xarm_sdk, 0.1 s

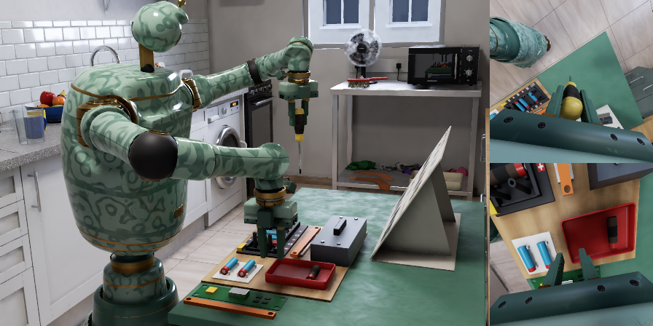R 473 -215 64, 2 1 -100, 100 -9 1, 29. L 430 310 274, -3 4 -100, 78 63 0, 29. Base. Camera 768 -1375 568, -28 93 -24, 96 28 -3
right.set_servo_cartesian([473.3, -215.2, 64.1, 179.2, -0.4, 84.6])
right.set_gripper_position(225)
left.set_servo_cartesian([430.4, 310.0, 273.9, 179.7, -3.1, 129.2])
left.set_gripper_position(225)
base.move(0.0, 0.0, 0.0)

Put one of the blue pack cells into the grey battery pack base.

right.set_servo_cartesian([426.4, -217.6, 63.9, 179.9, -0.3, 84.1])
left.set_servo_cartesian([430.4, 310.2, 274.2, 179.7, -3.1, 129.2])
left.set_gripper_position(147)
base.move(0.1, -0.1, 0.0)
